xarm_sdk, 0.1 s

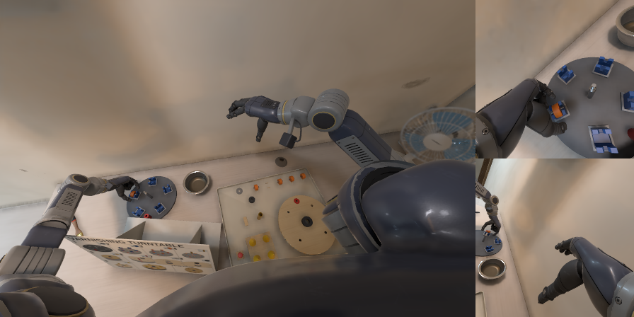R 432 -148 421, 32 27 -91, 70 58 42, 96, tips 15 -12 123, 21 106 124, 4 106 125, -13 107 122, -28 104 102. L 521 383 40, -29 -11 -95, -89 40 23, 38, tips 15 -10 124, 15 -83 126, 7 -44 73, -10 -40 63, -22 -40 57. Base. Head -17 57. Camera 100 -21 786, 52 -16 -84, -30 -95 0
right.set_servo_cartesian([431.7, -148.4, 420.8, 155.3, 0.1, 129.9])
right.set_gripper_position(850)
right.move_thumb(15.0, -12.0, 123.1)
right.move_index(21.1, 105.7, 124.2)
right.move_middle(4.0, 106.3, 125.3)
right.move_ring(-12.5, 106.7, 121.6)
right.move_little(-28.1, 104.4, 102.2)
left.set_servo_cartesian([521.0, 383.4, 39.9, 166.4, -12.3, -111.3])
left.set_gripper_position(335)
left.move_thumb(14.9, -10.5, 124.5)
left.move_index(15.1, -83.1, 125.7)
left.move_middle(6.5, -43.6, 73.1)
left.move_ring(-10.1, -40.1, 62.7)
left.move_little(-21.6, -39.9, 57.0)
base.move(0.0, 0.0, 0.0)
head.move(-17.5, 57.1)

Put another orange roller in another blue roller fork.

right.set_servo_cartesian([431.6, -148.3, 420.9, 155.3, 0.1, 129.9])
right.move_thumb(14.9, -12.0, 123.1)
right.move_ring(-12.6, 106.7, 121.6)
left.set_servo_cartesian([521.0, 383.4, 40.0, 166.4, -12.2, -111.2])
left.set_gripper_position(339)
left.move_thumb(15.1, -10.3, 124.5)
left.move_index(15.1, -83.3, 125.8)
left.move_middle(6.5, -43.7, 73.3)
left.move_ring(-10.1, -39.8, 65.4)
left.move_little(-21.8, -39.8, 58.5)
